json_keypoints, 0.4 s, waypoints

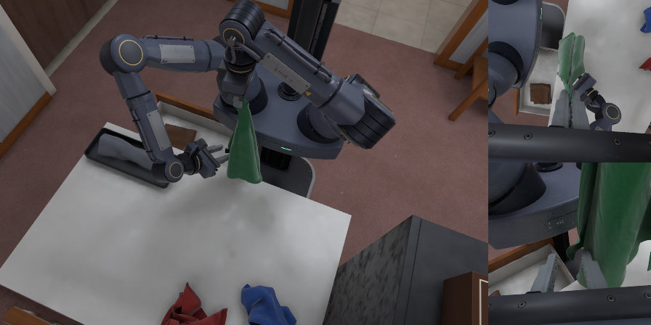R 292 -123 967, -75 42 -50, 49 87 0, 34. L 306 -76 1272, 0 0 -100, 100 9 0, 2. Base. Camera 800 98 1940, -45 -13 -88, -36 93 5
{"right": {"points": [382.5, -173.5, 1027.5, 278.8, -146.2, 967.3, 305.0, -99.5, 967.3]}, "left": {"points": [305.6, -75.9, 1392.0, 316.6, -74.5, 1272.0, 294.7, -76.6, 1272.0]}, "base": [0.0, 0.0, 0.000]}

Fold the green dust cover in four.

{"right": {"points": [368.9, -172.5, 1026.5, 265.3, -145.2, 966.2, 291.5, -98.4, 966.2]}, "left": {"points": [305.5, -75.9, 1392.1, 315.7, -74.6, 1272.1, 295.4, -76.5, 1272.1]}, "base": [-0.1, 0.0, 0.000]}
